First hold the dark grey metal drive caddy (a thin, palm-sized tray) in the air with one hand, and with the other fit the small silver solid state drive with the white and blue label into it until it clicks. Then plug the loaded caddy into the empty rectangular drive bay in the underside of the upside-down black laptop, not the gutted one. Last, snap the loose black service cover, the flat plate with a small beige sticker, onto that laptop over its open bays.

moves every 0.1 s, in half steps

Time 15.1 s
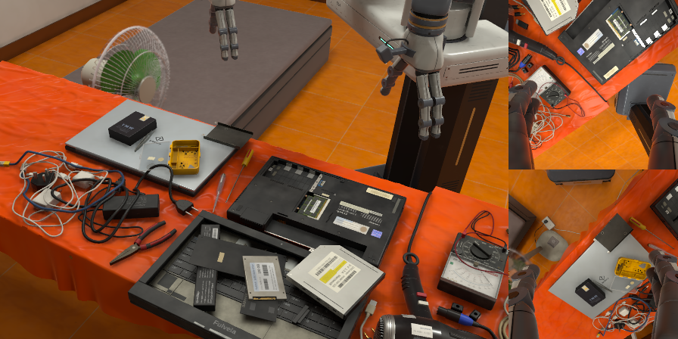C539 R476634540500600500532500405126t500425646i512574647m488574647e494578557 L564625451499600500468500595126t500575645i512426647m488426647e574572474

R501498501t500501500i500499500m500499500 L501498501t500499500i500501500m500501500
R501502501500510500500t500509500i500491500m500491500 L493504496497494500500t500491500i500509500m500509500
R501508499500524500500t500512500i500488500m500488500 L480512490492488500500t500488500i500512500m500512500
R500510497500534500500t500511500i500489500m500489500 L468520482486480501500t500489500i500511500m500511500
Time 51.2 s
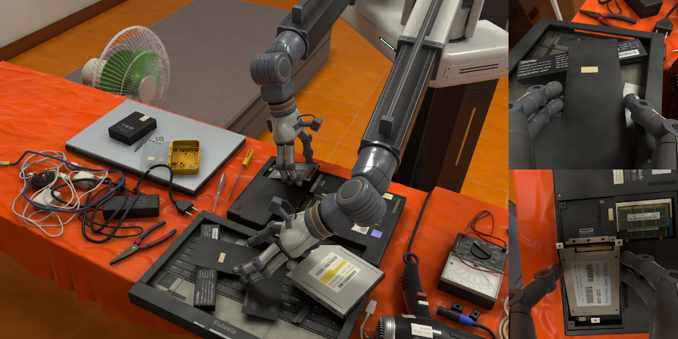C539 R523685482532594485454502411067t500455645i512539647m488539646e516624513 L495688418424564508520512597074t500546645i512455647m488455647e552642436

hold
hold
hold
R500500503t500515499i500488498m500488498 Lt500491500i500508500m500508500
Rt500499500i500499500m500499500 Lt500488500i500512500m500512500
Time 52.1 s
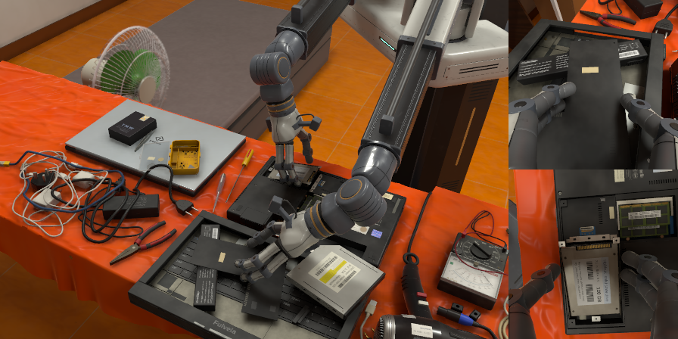C539 R523685482532594485454501411074t500451645i512543647m488541646e516624514 L495687418424564508520512597060t500542645i512473647m488457647e552642436

R500498500501500499500t500499500m500504501 Lt500491499i500500499m500507499
Rt500501500 Li500499499
R500492500t500502500m500504501 L500500500m500507499
R501480501 Lt500495500i500502500m500507500
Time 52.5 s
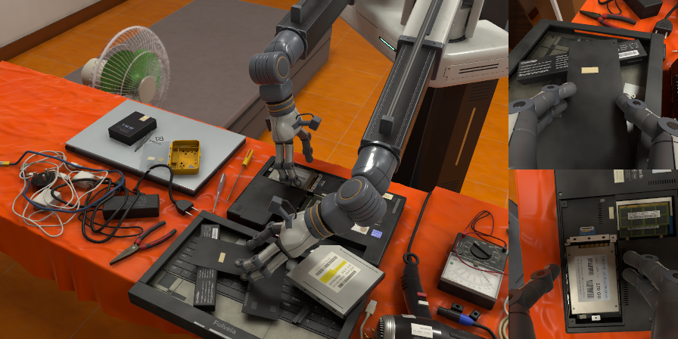C539 R523684482532594486454502411076t500451645i512544647m488544647e515624513 L495687418424564508520512597053t500536645i512472646m488460646e552642436

R501476501i500503500m500503500 Lt500494500i500503500
R501484501 Lt500493499m500508499
Ri500502500m500501500 Lt500491499i500503499m500509499
Lt500490499i500504499m500510499
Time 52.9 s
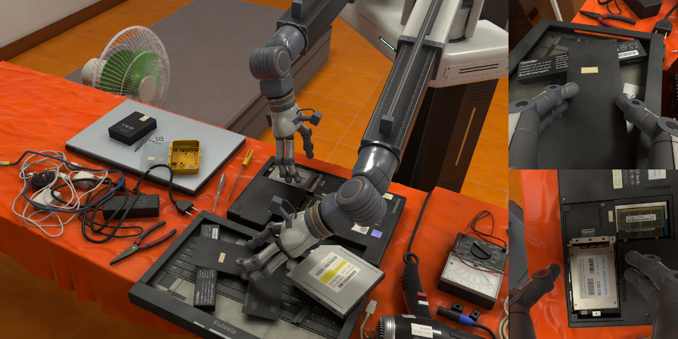C539 R523682482532594486454502411077t500452645i512546647m488546647e515621513 L495687418424564508520512597050t500536645i512475646m488461646e552642436

Lt500490498m500510499
Lt500490498i500503499m500511499
Lt500489498i500503500m500511499
R499498499 Li500503500m500512499
Lt500488498
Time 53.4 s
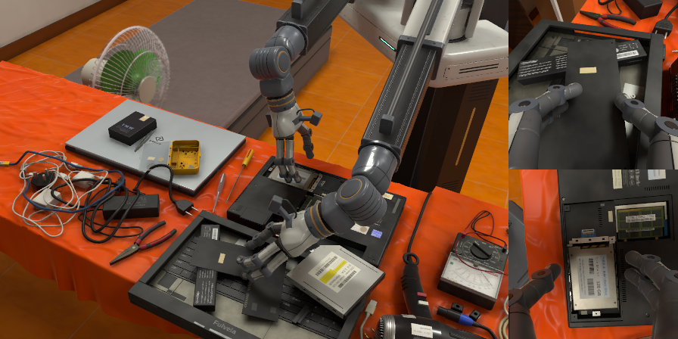C539 R523682482532594486454502411077t500452645i512546647m488547647e515622513 L495687418424564507520512597046t500534645i512480645m488462646e552642436

Lt500487497i500502499m500513498
hold
Lt500485497i500502499m500515498
R500498503500500503500t500505500i500496500m500496500 L500500500
R497500506503500514500t500512500i500488500m500488500 L496496502
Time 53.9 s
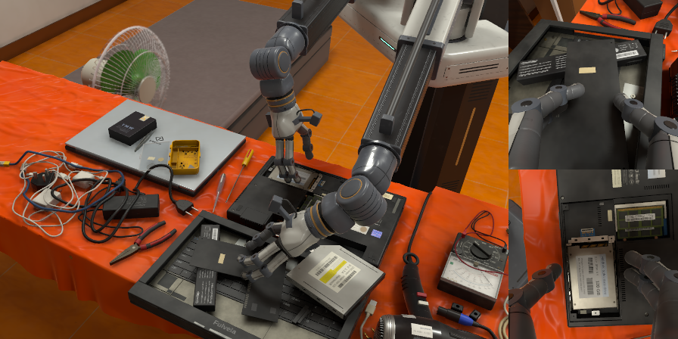C539 R523682482530594486454502411073t500454645i512544647m488545647e516621513 L495687418424564507520512597044t500533645i512482644m488460647e552642436

R493502507510498525500t500512500i500488500 L493490502
R492504509513498531500t500512500i500488500m500488500 L492484503
R492504509511498532500t500511500i500489500m500489500 L493482502
R492504512510498531500t500506499i500495499m500494499 L494482503
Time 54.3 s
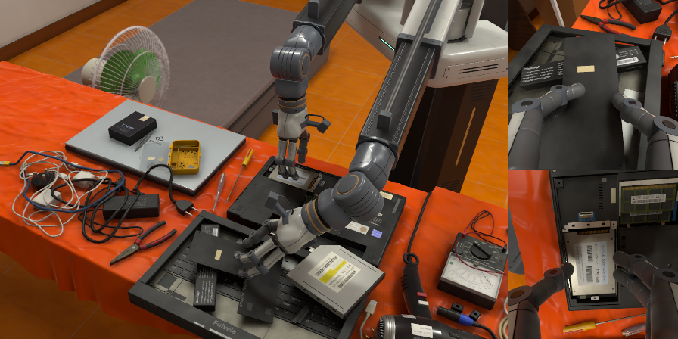C539 R520683484509599495455499411043t500469645i512530647m488530647e524620511 L493685418424564508520512597044t500531645i512482644m488459647e551640436

R493502510510498528500t500502500i500497500m500497500 L494482503
R497502506506500517500t500505499i500495499m500495499 L496476504
R500500503503500506500t500514497i500489498m500489498 L494470503
R500500503t500502500i500498500m500498500 L494460503
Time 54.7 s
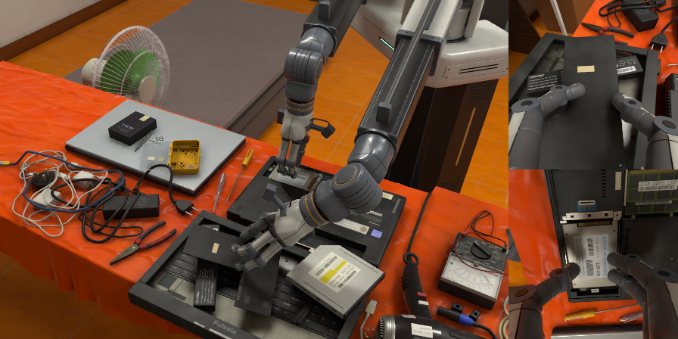C539 R519684485499600499456498410027t500478644i512522645m488523645e530620509 L492680419424564508520512597044t500531645i512482644m488459647e550636437

Rt500497501i500502501 L493454502
R501502501 L492454503
R501506501t500497501 L492458503
R500508503 L497472503
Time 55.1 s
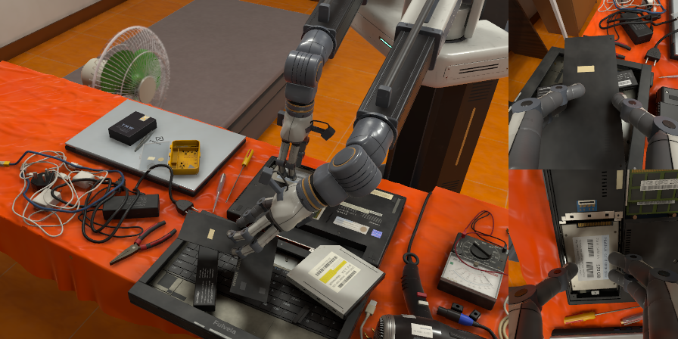C539 R519686485499600499456498410036t500473645i512526647m488526646e530621509 L490671419424564508520512597044t500531645i512482644m488459647e548628437

R500508503
R501506501
R503504500
R504504501
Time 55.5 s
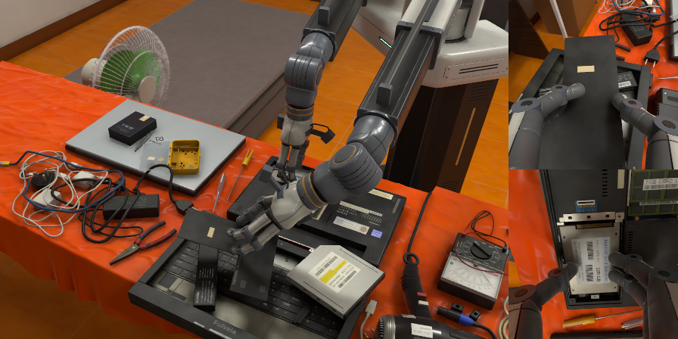C539 R519687485499600499456498410036t500472645i512526647m488526646e530623509 L491671419424564508520512597044t500531645i512482644m488459647e548627437

R504502501
R501502501
R501502501
hold
Rt500499501i500501500
R501500501t500494501i500505500m500505500 L502496504
R501486501t500484500i500515500m500513500 L511498521497502497500
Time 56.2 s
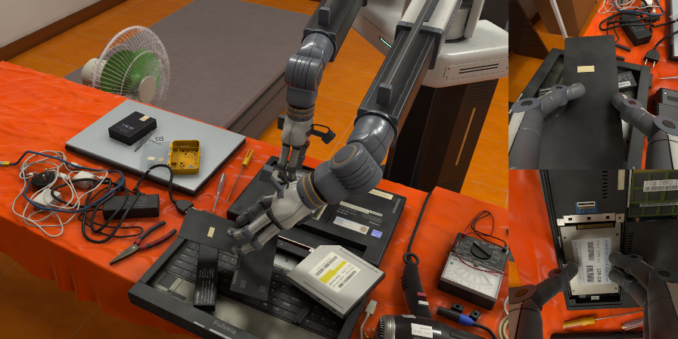C539 R520687485499600499456499410037t500473645i512527647m488527646e530623509 L491671419424564508520512597044t500531645i512482644m488459647e548628437

R500468503t500475500i500518500m500518500 L526498540497506494500
R497452506t500484499m500514500 L538498559497510492500
R489444509t500495500i500507500 L547498573497514489500
R471444517500506500500 L553500584497516489500
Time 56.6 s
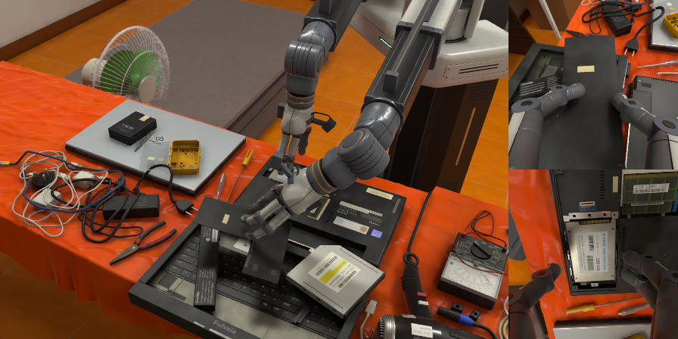C539 R519679485499600499456498410074t500452645i512544647m488543647e529616510 L498672431428569511527513595043t500531645i512482644m488459647e553625447

R453448525500510500500 L556500590497516489500
R441458532500512500500t500501500 L558500591497518486500
R438466532500512500500 L558500591497518486500
R442472531500512500500 L552500586497516489500
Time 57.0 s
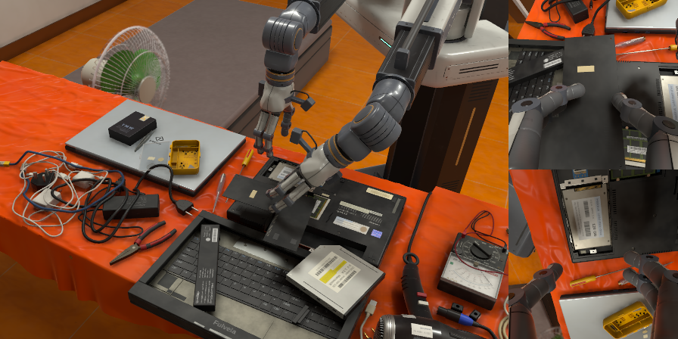C539 R507670491499600499448498414073t500454646i512544647m488544647e519608515 L511673450437576517540513591043t500531645i512482644m488459647e561622462

R449474526500510500500 L549502577498516490500
R457478523500508500500 L540500563500514492500
R467484518500506500500 L529498548500510492500
R482490511 L518498528
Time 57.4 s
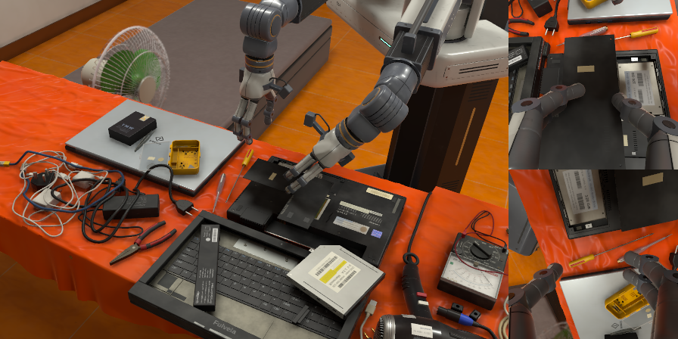C539 R497666496499600499443499418073t500454646i512544647m488544646e511605519 L519674464444580522549511587043t500531645i512482644m488459647e565620474

R496496504
L501498501
hold
R501496501499502501500
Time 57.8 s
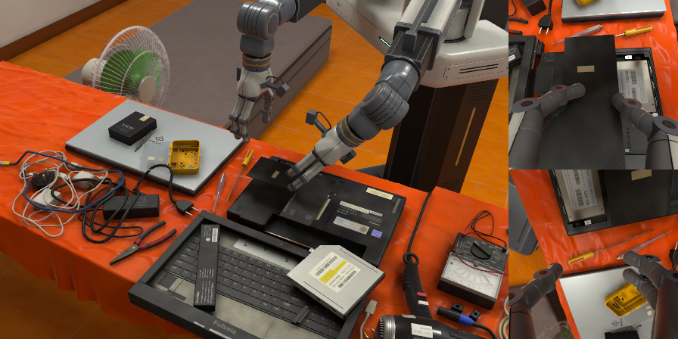C539 R496666496499600499443499418073t500454646i512544647m488544646e510605519 L520674465444580522549510586043t500531645i512482644m488459647e566620474

hold
R501498501500500500500 L505500510
R500498503 L513506528500502500500
L520510543
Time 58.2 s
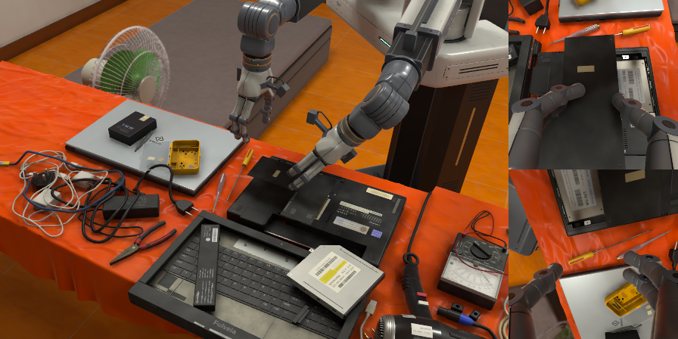C539 R496666496499600499442498418073t500454646i512544647m488544646e510605519 L521674466444580522549510586043t500531645i512482644m488459647e567621476

L526514554
L526516554
L522514547501502501500
L517510535
